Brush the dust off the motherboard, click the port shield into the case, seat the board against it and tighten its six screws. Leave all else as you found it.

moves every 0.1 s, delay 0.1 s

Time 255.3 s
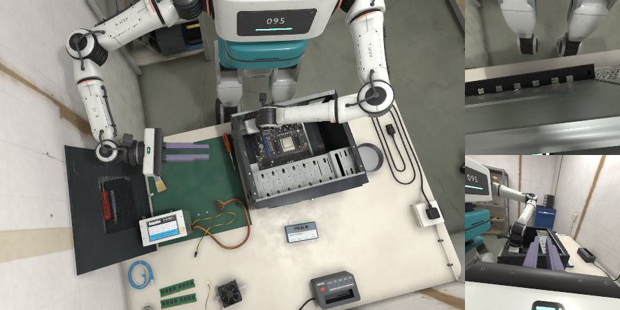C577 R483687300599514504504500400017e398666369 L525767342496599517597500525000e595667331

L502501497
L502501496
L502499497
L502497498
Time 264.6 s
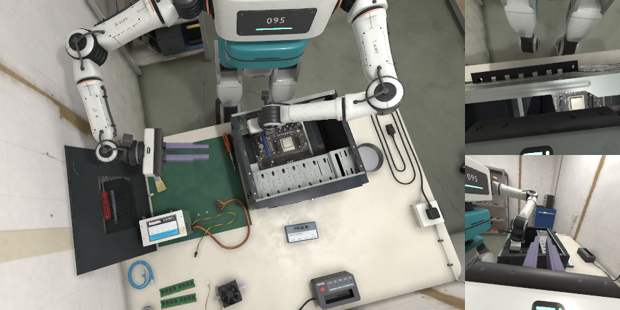C577 R482687300599514504504500400017e398665369 L529758339495599516595500531001e600661331

L518496495500484500500
L519497496500483500500
L520498496500482499500e520492505
L520498496500482499500
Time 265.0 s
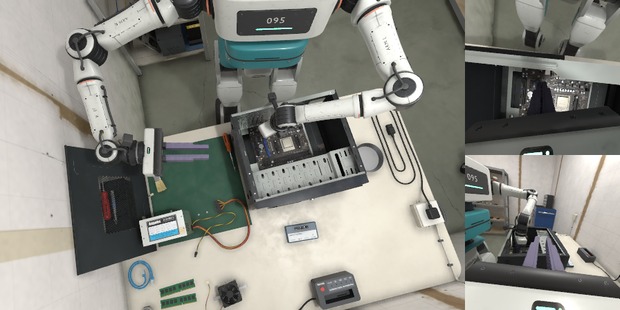C577 R483687300599514504504500400017e398666369 L538757337491599513582499557001e610658334

L519497496500483499500
L519497496500483500500
L520498496500483500500
L520498496500483499500
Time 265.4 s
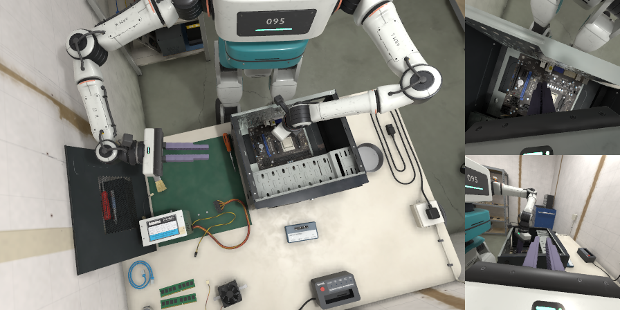C577 R482687300599514504504500400017e398666369 L547756335488599510564500577001e620657338

L520498496500482499500
L519497496500482499500
L519497496500483499500
L520497496499483500500
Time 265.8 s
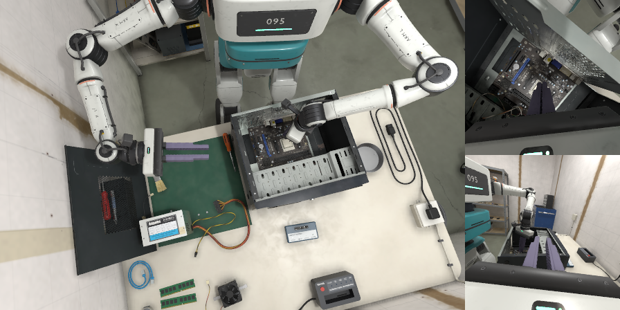C577 R482687300599514504504500400017e398666369 L554754334487599507544499590001e629655342

L520498495499483500500
L520498496500483499500
L520498496500483499500e517495513
L520497496500482499500e517496514
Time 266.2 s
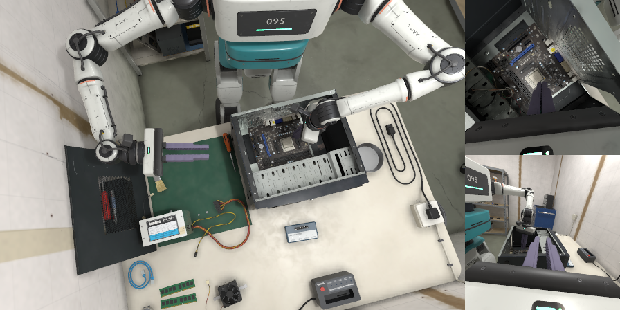C577 R482687300599514504504500400017e398666369 L564753332486599502516500599001e638654349

L519497496500483500500e515498514
L513499497500489500500e509499509
L506500498500495499500
hold
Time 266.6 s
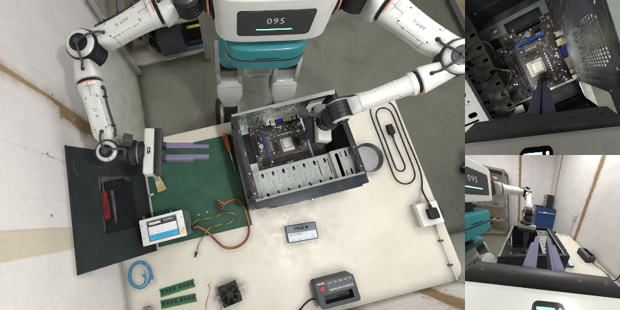C577 R483687300599514504504500400017e398666369 L569753331486599500501500600001e642653353

hold
hold
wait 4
L502479499500499503500
L503458497500498506500
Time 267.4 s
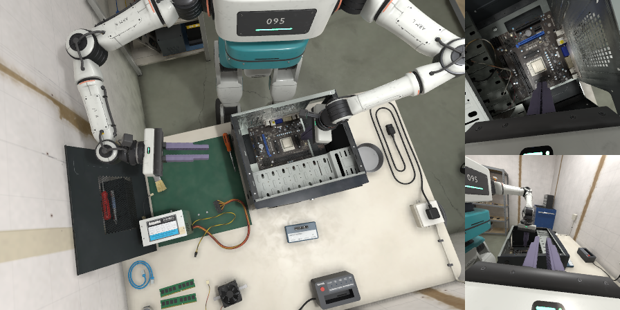C577 R482687300599514504504500400017e398666369 L569749331485599500501500600001e644652354

L504450495500498506500
L504452495500499506500
L505454491500499508500e517487525
L507455487500499510500
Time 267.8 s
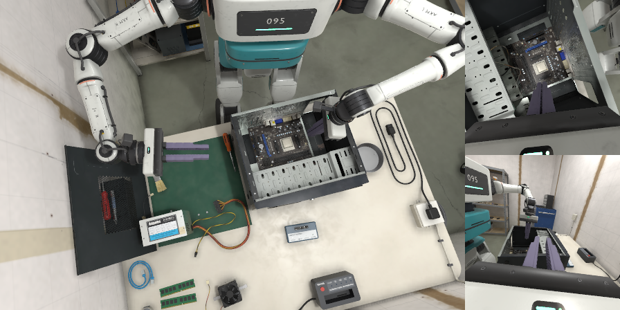C577 R482687300599514504504500400017e398666369 L571730329476597499498500600001e651646365

L508456482500499512500
L509458478500499514500
L511459475500499515500
L511461477500500514500
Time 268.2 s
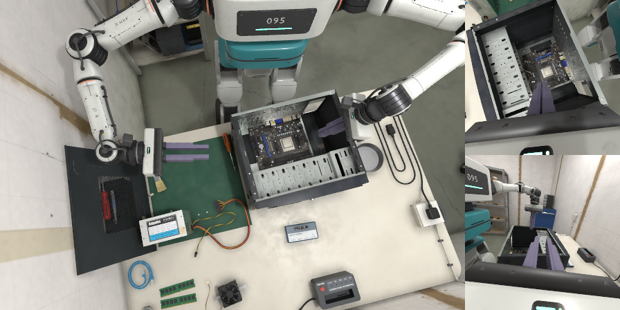C577 R482687300599514504504500400017e398666369 L575711320458591498497501600001e657646375

L507474485500500510500
L503488493500500505500
hold
L500500499
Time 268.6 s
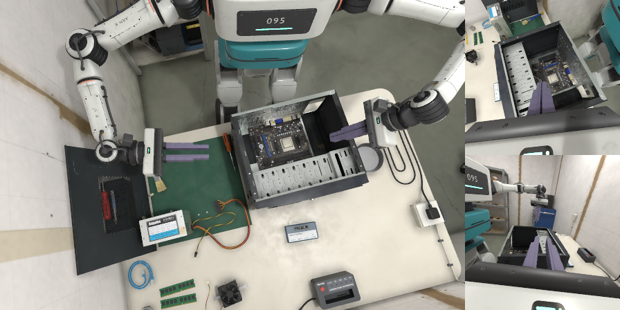C577 R483687300599514504504500400017e398666369 L577701315447585498497500600001e658647376

hold
hold
L500500500 B500500501
B500500511
B500500528
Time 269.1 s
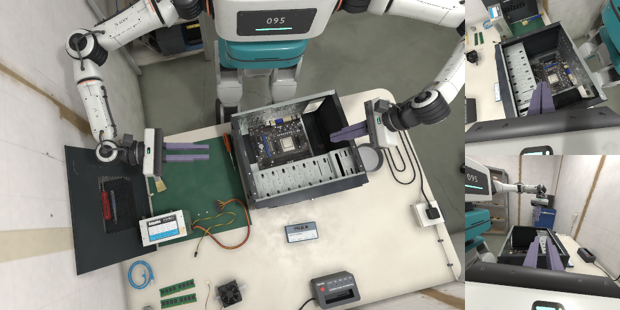C577 R484687299599514505505500400017e398666368 L578701315447585497495500600001e658647378

L501500500500499500500 B500500544
R502500500 B500500553
L501500501 B500500554
B500500545
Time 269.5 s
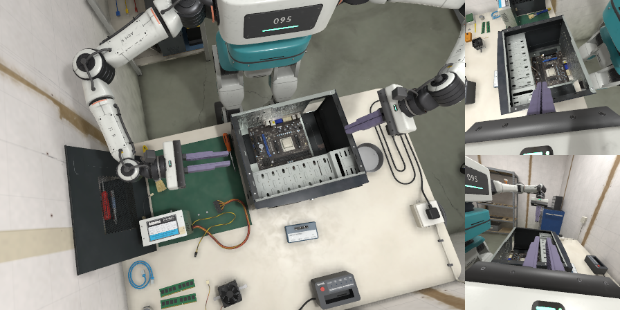C577 R502687294597514520520500402017e407666349 L593701324448585489480500598001e663647398

B500500529
L499500499
R498500500 L498500499
hold
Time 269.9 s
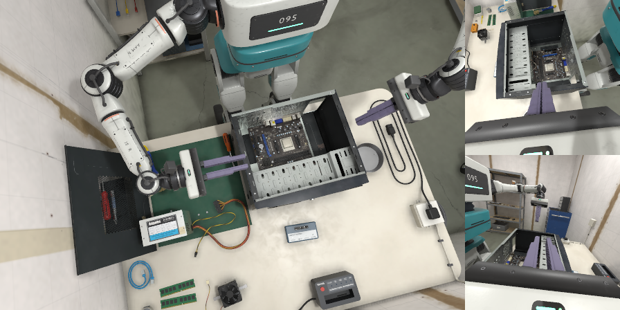C577 R508687293596514525525500403017e411666343 L598701327449585486475500597001e663647405

hold
hold
hold
hold
R505504503502505505500
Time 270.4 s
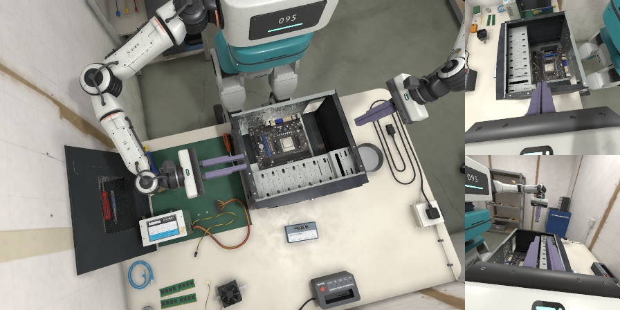C577 R508687293596514525525500403017e411666343 L598701327449585486475500597001e663647405

R510509506504510510500
R511509508505512512500
R511509508506512512500
R511510508506512513500
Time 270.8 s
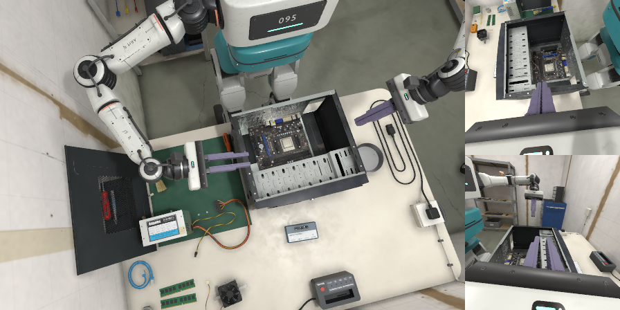C577 R512690296596527512510509401017e406662350 L598701327449585486475500597001e663647405

R510510508505512513500
R509510508505512512500
R510510508505512512500
R510510508505512512500
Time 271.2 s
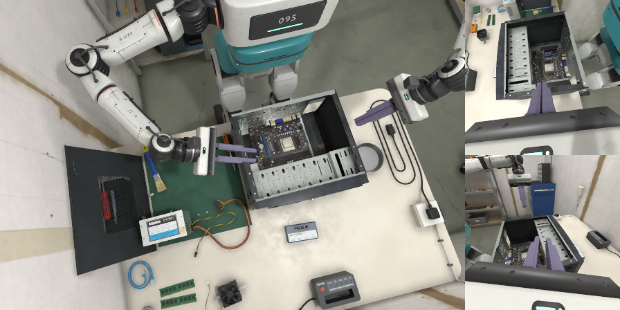C577 R517695300590544498490517402017e403659354 L598701327449585487475500597001e663647405

R509510508505512512500
R509510509506512512500
R509509509506512512500
R508510509506512512500
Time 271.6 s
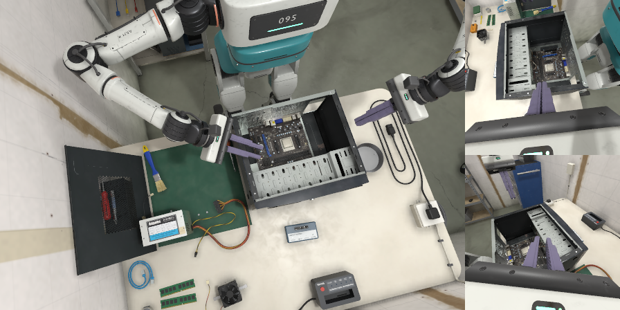C577 R522700304577562486467520408017e405656351 L598701327449585487475500597001e663647405

R508510509506512512500
R508510508505512512500
R508509508505512512500e521487474
R508509509506512512500
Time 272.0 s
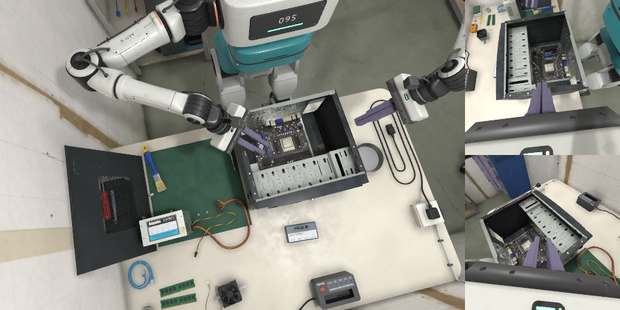C577 R525703307563575479450519416017e411652342 L598701327449585486475500597001e663647405

R508509510505513512500
R508509511505513512500
R508508510506512512500
R507509510506512512500
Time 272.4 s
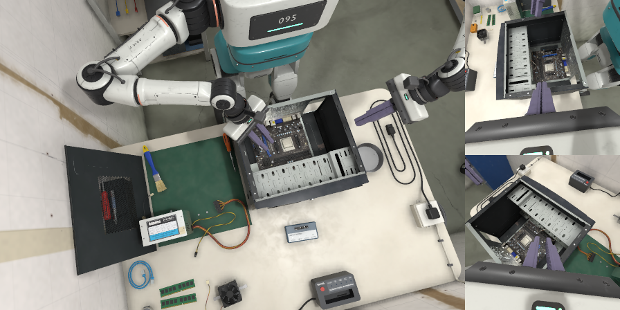C577 R528707312544586476432515429017e426646329 L598701327449585486475500597001e663646405

R507509511505512512500
R508508511505512512500
R508509511505512512500
R511516511505512510500
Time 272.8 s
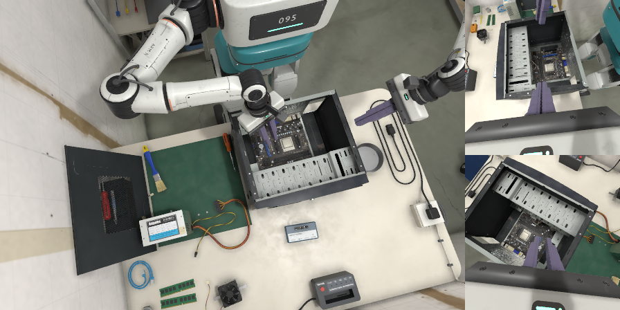C577 R532711316523594476418506443017e445641320 L598701327449585486475500597001e663646405

R515523511505511508540e544499487
R519532511505511505540
R522538511505511503540
R524542511504511501540
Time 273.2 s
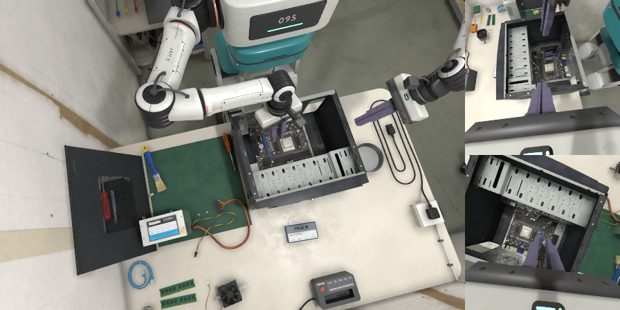C577 R539723322508598481409500459019e464645314 L598701327449585486475500597001e663646405

R525543510504511501540
R524544509502509500540
R521545508500506499540
R518547508497503499540e528525503
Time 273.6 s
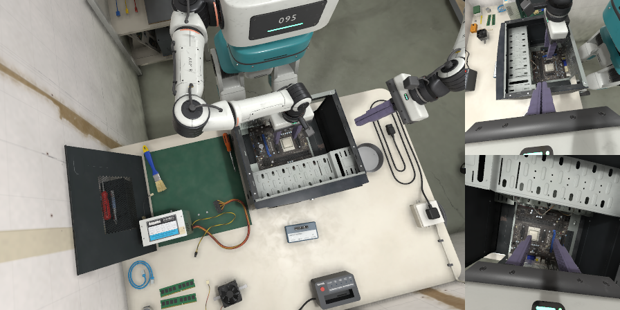C577 R549742326504599485404500473077e479657314 L598701327449585486475500597001e663646405

R516545507495501498540
R511530505
R504513502498499499500
R501504500
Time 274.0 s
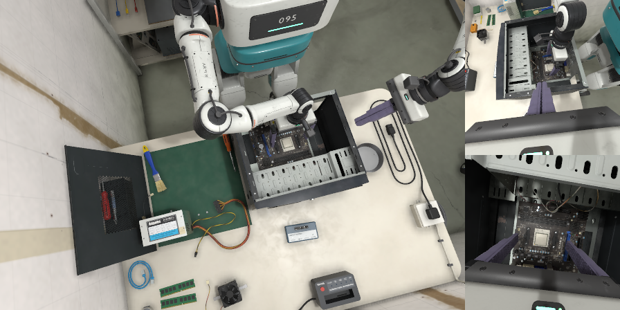C577 R555758328505598480403500475127e487665315 L598701327449585486475500597001e663646405

hold
R500500500
hold
hold
R500505500
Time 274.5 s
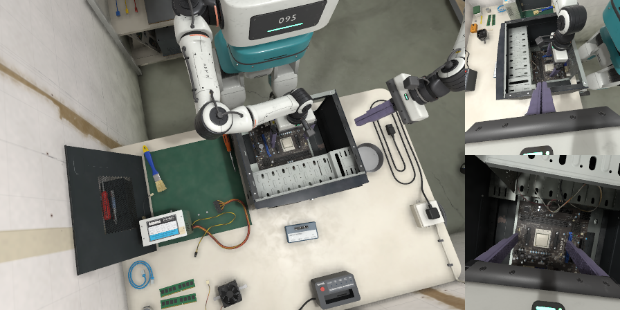C577 R555759328505598480403500474127e487665315 L598701327449585486475500597001e663646405

R500510500
R500513500
R500513500
R499513500
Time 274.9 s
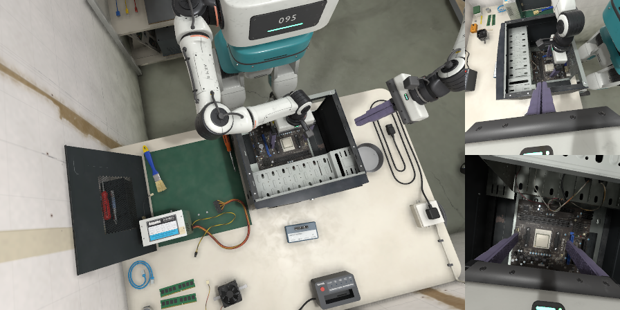C577 R555763328505598480403500474127e488668316 L598701327449585486475500597001e663646405

R500511501
R500507500
R500504500
hold
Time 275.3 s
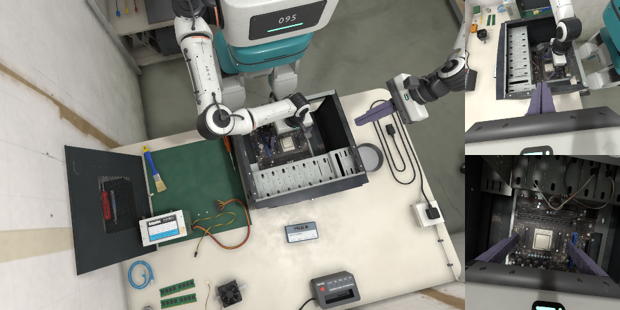C577 R555767328505598480403500474127e488670316 L598701327449585486475500597001e663646405

hold
R500500500500500500496
hold
hold
R500500500500500500496
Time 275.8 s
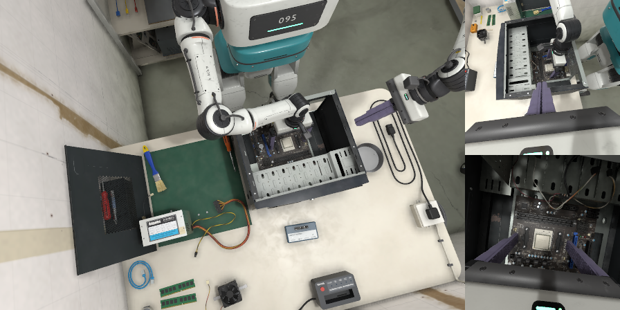C577 R555767329505598480403500474123e488670316 L598701327449585486475500597001e663646405

R500500500500500500496
R500500500500500500496
R500500500500500500496
R500500500500500500496
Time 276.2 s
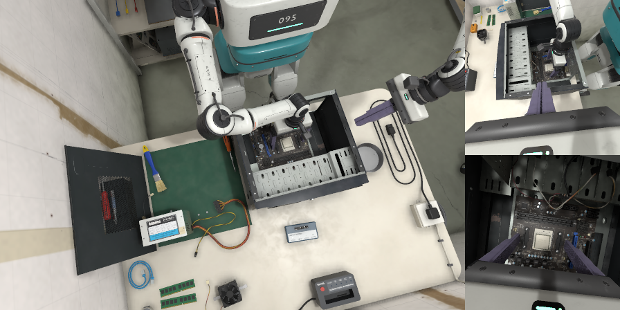C577 R555767329505598480403500474115e488670316 L598701327449585486475500597001e663646405

R500500500500500500496
R500500500500500500496
R499500500500500500496
hold
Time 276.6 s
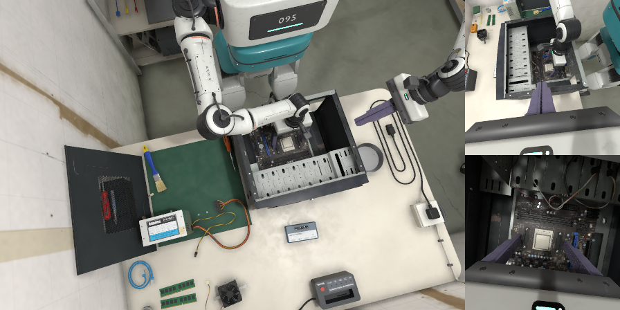C577 R555767329505598480403500474112e488670316 L598701327449585486475500597001e663646405

R500500500500500500496
hold
hold
R500500500500501500500
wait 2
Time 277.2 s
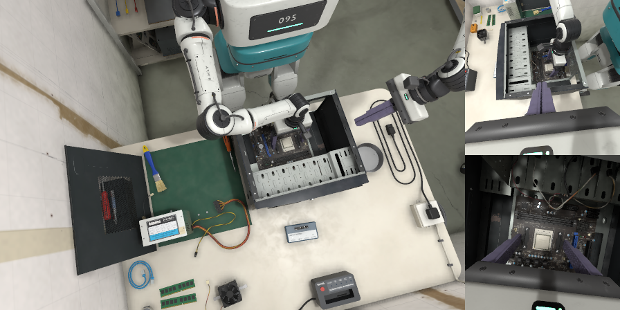C577 R555767329505598480403500475112e488670316 L598701327449585486475500597001e663646405

hold
hold
hold
hold
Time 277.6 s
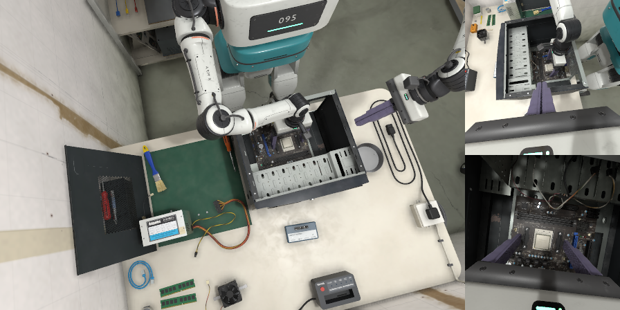C577 R555767329505598480403500475112e488670316 L598701327449585486475500597001e663646405

R500500500500500500516
hold
hold
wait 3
R500496500
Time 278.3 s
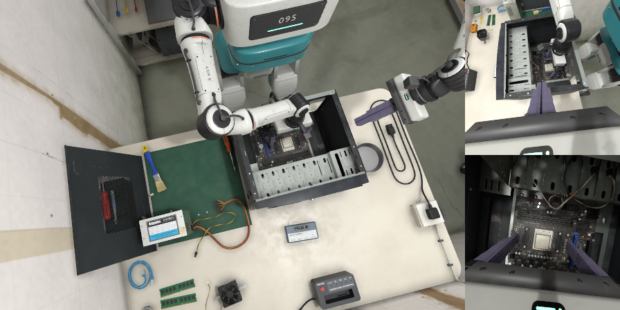C577 R555767329505598480403500475128e488670316 L598701327449585486475500597001e663646405

R500488500
R500482500
R500481500
R500486500
